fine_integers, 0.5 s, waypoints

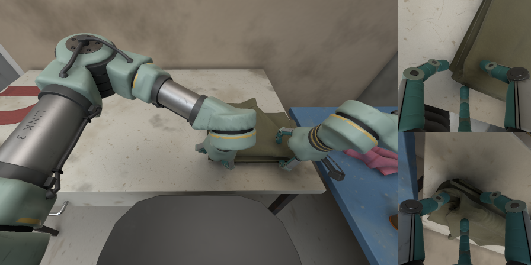R 409 -275 834, 42 0 -91, 0 100 0, 60, tips 0 -38 146, 33 19 146, -33 19 147. L 411 -59 835, 44 0 -90, 78 -50 38, 60, tips 0 38 147, 33 -19 146, -33 -19 147. Base. Head 0 48. Camera 104 -2 1263, 67 0 -75, 0 -100 0
40873,-27464,83427,68,27055,-2,6020,0,-3770,14629,3315,1933,14633,-3314,1904,14656,41148,-5944,83517,24790,14265,5722,6038,0,3827,14661,3297,-1947,14633,-3289,-1908,14682,0,0,0,7,8372

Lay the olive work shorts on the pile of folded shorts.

39608,-27497,87651,98,28904,25,6021,0,-3766,14634,3324,1927,14659,-3341,1904,14680,39913,-5536,87650,25766,14810,3843,6000,0,3886,14646,3305,-1926,14635,-3358,-1905,14690,-9,-4,-2,-2,8373
